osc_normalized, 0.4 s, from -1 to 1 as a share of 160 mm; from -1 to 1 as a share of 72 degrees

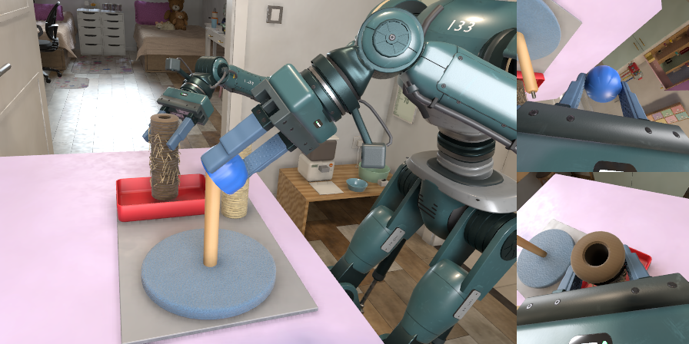R 642 -127 165, 62 52 -59, 63 -77 -1, 57. L 616 287 283, 72 -17 -67, 64 55 54, 53. Base. Camera 734 688 466, -33 -85 -41, -94 33 8

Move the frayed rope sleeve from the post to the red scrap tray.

[0.005, 0.000, -0.120, 0.000, 0.000, 0.000, -0.38, 0.000, 0.000, 0.000, 0.000, 0.000, 0.000, 0.18, 0.000, 0.000, 0.000]
